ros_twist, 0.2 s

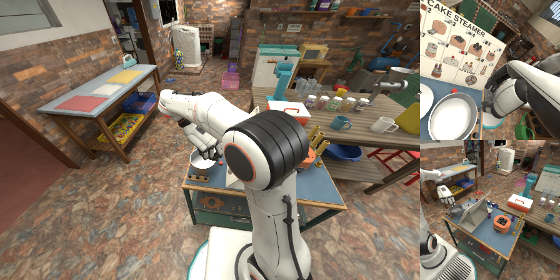R 451 228 206, 1 -5 -100, -33 -94 4, 38, tips 21 37 176, 34 96 178, 9 96 177, -14 57 94, -30 55 85. Base. Camera 22 168 730, 70 9 -71, 13 -99 0

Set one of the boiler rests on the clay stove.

twist: {linear: {x: -0.043, y: 0.130, z: -0.102}, angular: {x: -0.03, y: -0.01, z: -0.71}}
gripper: {position: 0.038}
thumb: {thumb_x: 0.000, thumb_y: 0.000, thumb_z: 0.000}
index: {index_x: 0.000, index_y: 0.000, index_z: 0.000}
middle: {middle_x: 0.000, middle_y: 0.000, middle_z: 0.000}
ring: {ring_x: 0.000, ring_y: 0.000, ring_z: 0.000}
little: {little_x: 0.000, little_y: 0.000, little_z: 0.000}
cmd_vel: {linear: {x: 0.000, y: 0.000}, angular: {z: 0.00}}
